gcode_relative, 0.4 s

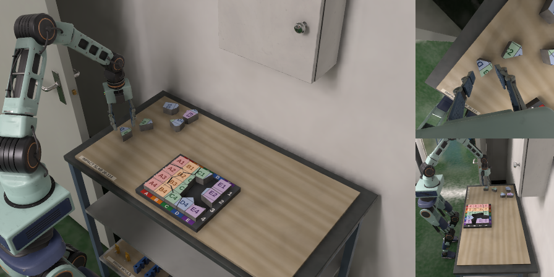R 526 144 907, 1 0 -100, 84 -54 0, 59. Base. Camera -402 -1083 2094, 58 50 -65, 63 -77 -3

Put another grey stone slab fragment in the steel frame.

G91 G1 X4.2 Y0.4 Z-20.3 A0.0 B0.0 C-0.5 S58.6
